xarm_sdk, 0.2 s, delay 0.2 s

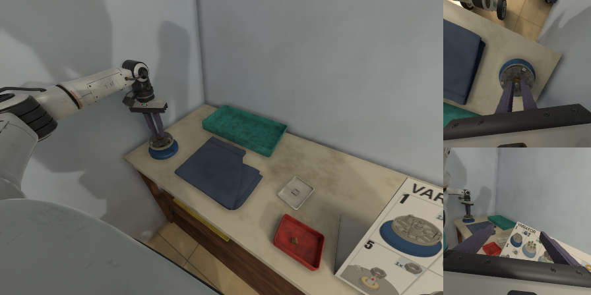R 208 -379 349, 84 53 -13, 53 -85 2, 128. L 502 518 99, 0 0 -100, -40 92 0, 19. Base. Head 26 44. Camera 144 36 528, 65 31 -69, 44 -90 0
right.set_servo_cartesian([207.6, -379.4, 349.1, 172.4, -82.4, 39.8])
right.set_gripper_position(850)
left.set_servo_cartesian([501.8, 518.2, 99.4, -179.9, -0.1, -156.4])
left.set_gripper_position(128)
base.move(0.0, 0.0, 0.0)
head.move(25.9, 44.0)

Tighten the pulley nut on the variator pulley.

right.set_servo_cartesian([207.5, -379.3, 349.2, 172.3, -82.4, 39.9])
left.set_servo_cartesian([501.8, 518.3, 99.4, -179.9, -0.1, -157.5])
left.set_gripper_position(228)
base.move(-0.1, 0.0, 0.0)
